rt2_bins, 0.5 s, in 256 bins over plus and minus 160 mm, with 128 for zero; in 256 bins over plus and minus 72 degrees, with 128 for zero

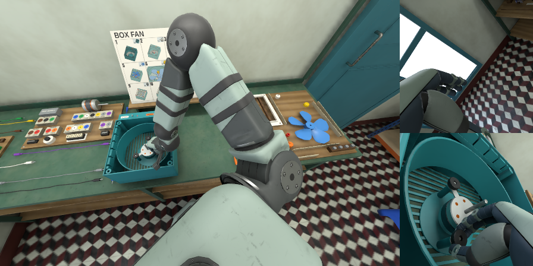R 428 -85 62, 0 1 -100, 96 26 0, 18, tips 12 24 104, 20 55 105, 6 55 105, -8 34 49. L 141 589 169, 0 0 -100, -63 -78 0, 81, tips 13 10 103, 18 -89 104, 3 -89 105, -11 -90 102. Base. Head -43 57. Camera 105 -46 639, 40 -37 -84, -68 -74 0

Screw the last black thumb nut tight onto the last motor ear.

0 128 127 127 128 128 42 245 128 128 128 128 128 128 128 128 128 127 130 127 128 128 128 128 128 128 0 128 128 128 128 128 128 128 128 128 128 128 128 128 128 128 128 128
